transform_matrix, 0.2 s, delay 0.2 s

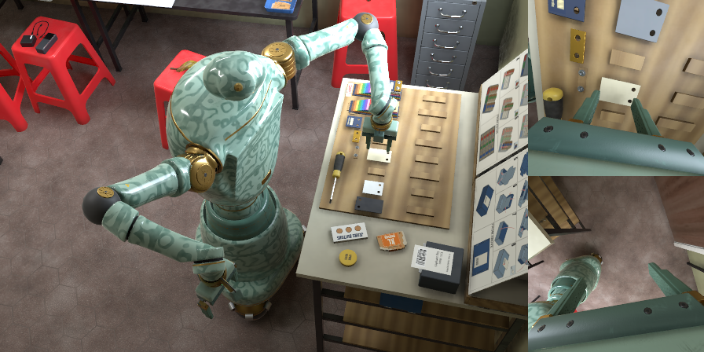R 317 -474 228, 0 0 -100, 0 -100 0, 110. L 429 289 66, -1 0 -100, 96 28 0, 56. Base. Camera 871 -901 1701, -36 45 -82, 85 51 -9
right matrix: 1.000 0.000 -0.001 0.317 0.000 -1.000 -0.001 -0.474 -0.001 0.001 -1.000 0.228; gripper: 0.110
left matrix: -0.285 0.959 -0.005 0.429 0.959 0.285 0.005 0.289 0.006 -0.004 -1.000 0.066; gripper: 0.056
base: 0.000 0.000 0.000

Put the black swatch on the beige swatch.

right matrix: 1.000 0.000 0.000 0.317 0.000 -1.000 0.000 -0.474 0.000 0.000 -1.000 0.228
left matrix: -0.831 0.557 0.000 0.450 0.557 0.831 0.004 0.219 0.002 0.003 -1.000 0.064
